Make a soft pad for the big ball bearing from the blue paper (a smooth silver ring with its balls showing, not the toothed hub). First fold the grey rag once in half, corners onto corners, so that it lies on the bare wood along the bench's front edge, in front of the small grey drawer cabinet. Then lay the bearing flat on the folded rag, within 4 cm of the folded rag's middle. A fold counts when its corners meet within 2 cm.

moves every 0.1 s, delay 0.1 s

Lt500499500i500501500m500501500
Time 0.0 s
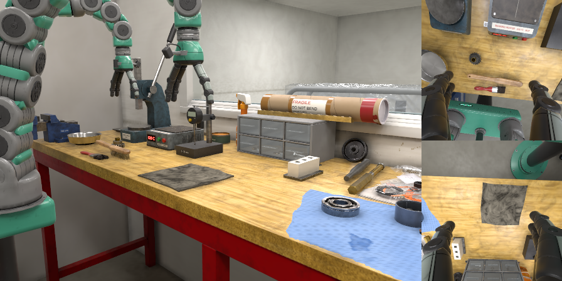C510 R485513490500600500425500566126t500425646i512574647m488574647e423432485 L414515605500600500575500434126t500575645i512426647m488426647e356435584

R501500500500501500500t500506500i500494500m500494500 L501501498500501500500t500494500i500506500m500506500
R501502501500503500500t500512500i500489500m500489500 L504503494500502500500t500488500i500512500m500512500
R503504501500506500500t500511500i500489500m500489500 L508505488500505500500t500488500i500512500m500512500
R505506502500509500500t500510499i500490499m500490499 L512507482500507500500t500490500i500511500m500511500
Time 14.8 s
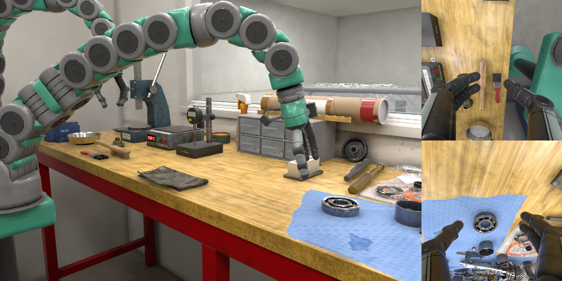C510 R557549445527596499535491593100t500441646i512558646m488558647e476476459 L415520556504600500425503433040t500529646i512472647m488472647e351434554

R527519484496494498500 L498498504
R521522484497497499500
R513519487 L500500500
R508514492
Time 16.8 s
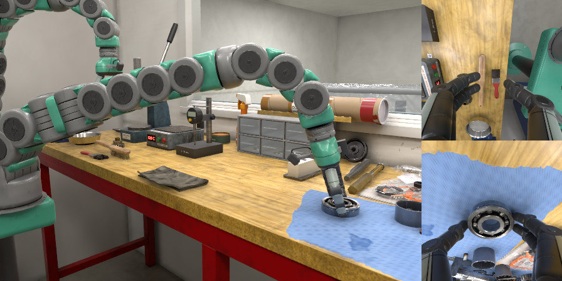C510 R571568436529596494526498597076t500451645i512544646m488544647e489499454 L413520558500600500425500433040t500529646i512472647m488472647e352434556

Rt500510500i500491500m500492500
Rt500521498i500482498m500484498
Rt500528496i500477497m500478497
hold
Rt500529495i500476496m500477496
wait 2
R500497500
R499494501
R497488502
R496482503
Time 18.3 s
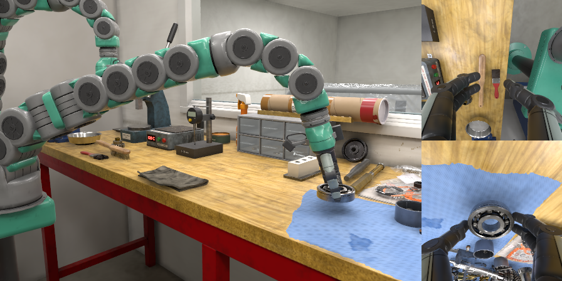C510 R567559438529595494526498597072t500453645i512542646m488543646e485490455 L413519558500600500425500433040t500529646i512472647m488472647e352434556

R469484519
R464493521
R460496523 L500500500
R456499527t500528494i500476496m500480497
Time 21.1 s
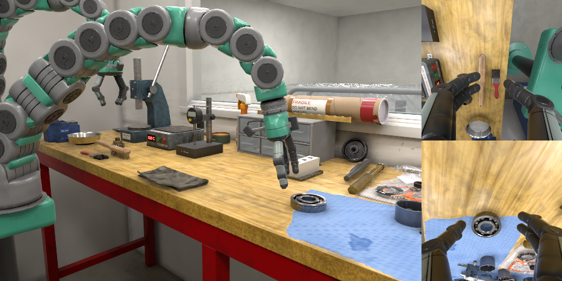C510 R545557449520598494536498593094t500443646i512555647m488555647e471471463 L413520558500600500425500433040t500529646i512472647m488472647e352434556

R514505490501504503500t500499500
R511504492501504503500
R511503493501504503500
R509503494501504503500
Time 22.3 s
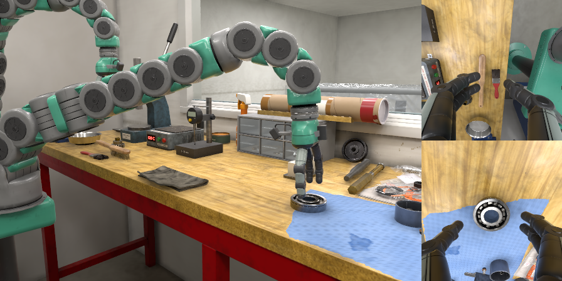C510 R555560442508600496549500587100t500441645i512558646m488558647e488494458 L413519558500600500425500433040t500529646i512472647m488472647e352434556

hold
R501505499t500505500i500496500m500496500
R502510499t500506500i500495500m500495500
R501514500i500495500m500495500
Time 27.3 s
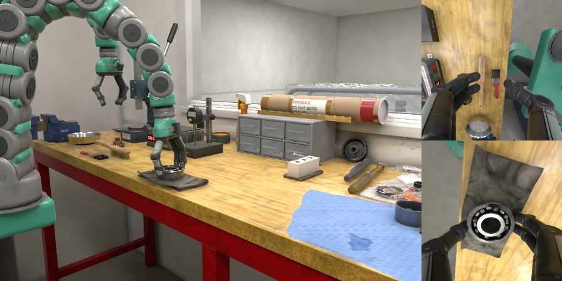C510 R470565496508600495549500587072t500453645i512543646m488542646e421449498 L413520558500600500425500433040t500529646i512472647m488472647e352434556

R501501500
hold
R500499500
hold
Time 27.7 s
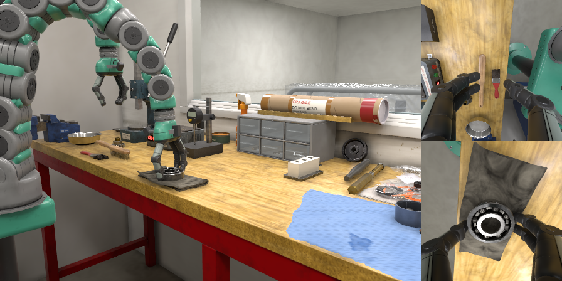C510 R470566496508600495549500587072t500453645i512543646m488542646e422450498 L413519558500600500425500433040t500529646i512472647m488472647e352434556

hold
R500500500t500527496i500479497m500479497
Rt500513500i500491500m500492500
Rt500496501i500507501m500508501
Rt500489500i500514500m500515500
Rt500487499i500515499m500516499
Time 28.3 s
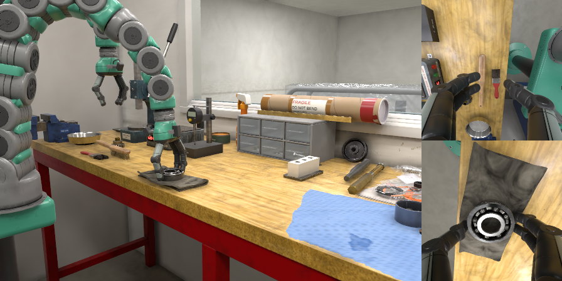C510 R470566496508600495549500587075t500452646i512544647m488544647e422450498 L413519558500600500425500433040t500529646i512472647m488472647e352434556

Rt500491499i500514499m500510499
Rt500497500i500511499m500503500
Ri500502500
Ri500497500m500499500
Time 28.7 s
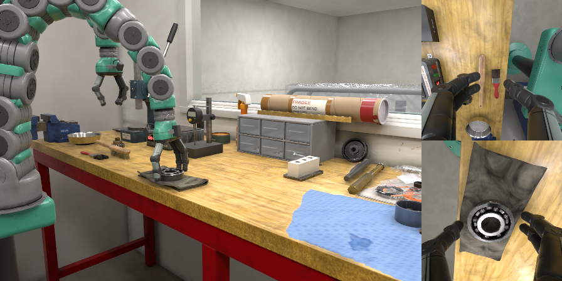C510 R470566496508600495549500587101t500441645i512560646m488558647e422450498 L413520558500600500425500433040t500529646i512472647m488472647e352434556

hold
hold
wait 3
R501498500
R501495500
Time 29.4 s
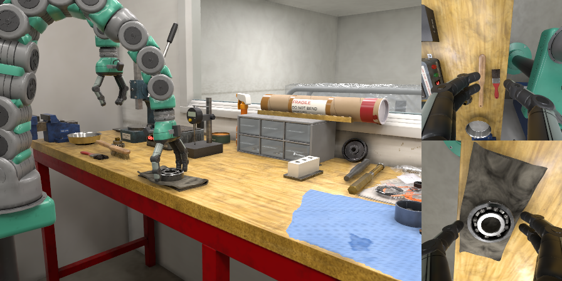C510 R470566496508600495549500587099t500441646i512558646m488557647e422450498 L413519558500600500425500433040t500529646i512472647m488472647e352434556

R500488500
R500480500
R500471501e486487503
R500464503
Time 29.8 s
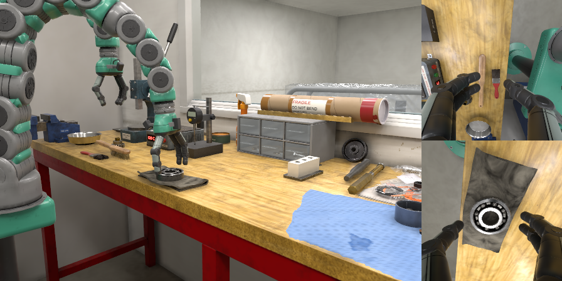C510 R471560496508600496549500587099t500441646i512557646m488557647e419447498 L413519558500600500425500433040t500529646i512472647m488472647e352434556

R502459508
R503456513
R505458516
R504465515
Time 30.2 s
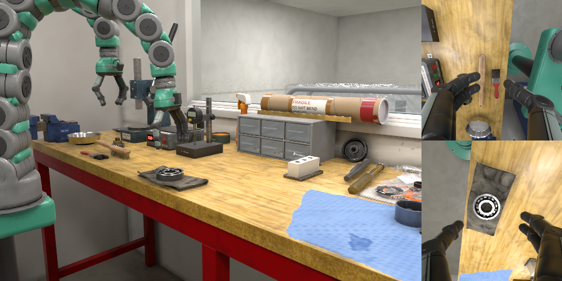C510 R471542500508600495549500587099t500441646i512557646m488557647e412440500 L413519558500600500425500433040t500529646i512472647m488472647e352434556

R504474512
R502483507
R501490504
hold
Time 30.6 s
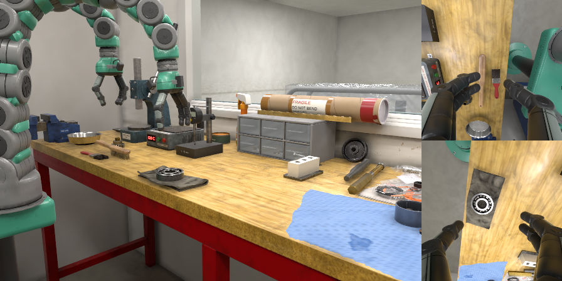C510 R472532504508600495549500587099t500441646i512557646m488557647e410436502 L413519558500600500425500433040t500529646i512472647m488472647e352434556

R501499501
hold
hold
hold
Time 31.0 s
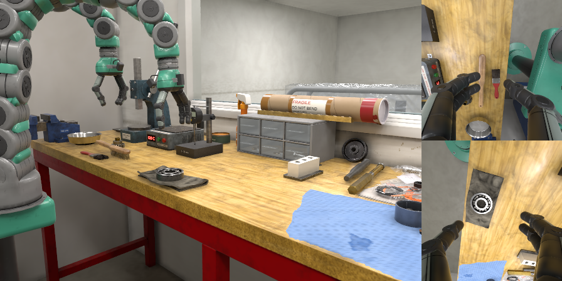C510 R473531504508600495549500587099t500441646i512557646m488557647e410436502 L413519558500600500425500433040t500529646i512472647m488472647e352434556

hold
hold
hold
hold
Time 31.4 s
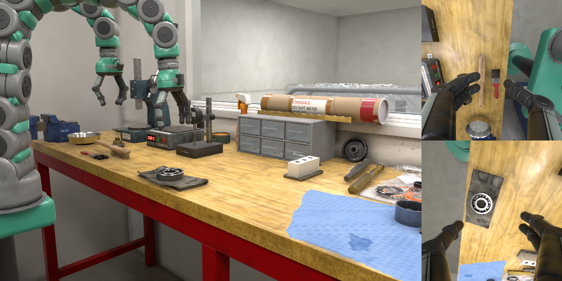C510 R473531504508600495549500587099t500441646i512557646m488557647e410436502 L413519558500600500425500433040t500529646i512472647m488472647e352434556

hold
hold
hold
hold
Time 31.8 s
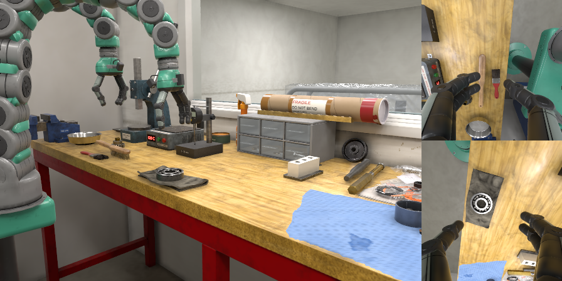C510 R473531504508600495549500587099t500441646i512557646m488557647e410436502 L413519558500600500425500433040t500529646i512472647m488472647e352434556

done
